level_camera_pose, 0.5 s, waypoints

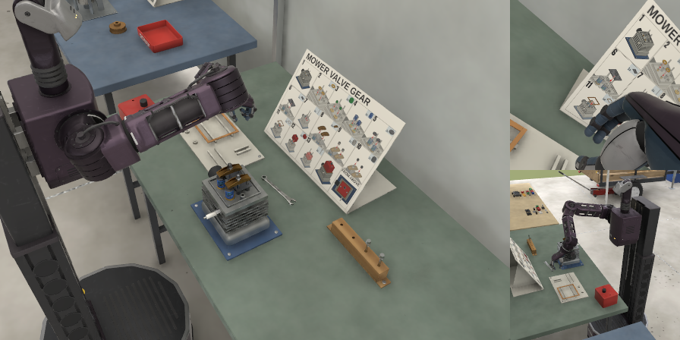R -33 952 1192, 0 100 0, 92 1 40, 22, tips 13 22 104, 20 56 106, 5 57 105, -8 34 56, -18 33 50. Base. Camera 1080, 1 70 71, 100 -1 0
R492738548500600500592501540022t500500500i500500500m500500500r500500500l500500500 B500500500

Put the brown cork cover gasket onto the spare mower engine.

R489755565500600500587500550017t500502500i500499500m500498500l500500499
